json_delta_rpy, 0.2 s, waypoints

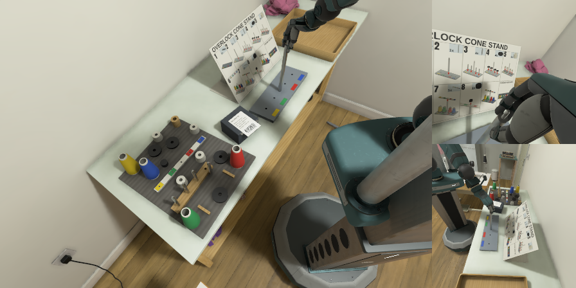R 571 209 1056, 0 26 -97, 100 1 0, 18, tips 12 30 125, 21 63 126, 4 64 125. Base. Camera -231 465 1636, 55 7 -83, -5 -99 -11

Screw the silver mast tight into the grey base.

{"arm": {"position": {"x": -0.1, "y": 0.0, "z": 0.0}, "rotation": {"roll": 0.1, "pitch": 0.0, "yaw": 0.1}, "grip": 0.30, "thumb": {"thumb_x": 1.5, "thumb_y": -5.8, "thumb_z": 0.0}, "index": {"index_x": 0.0, "index_y": 5.8, "index_z": 0.0}, "middle": {"middle_x": 0.0, "middle_y": 4.2, "middle_z": 0.0}}, "base": {"forward": 0.1, "left": 0.0, "turn_left": 0.0}}
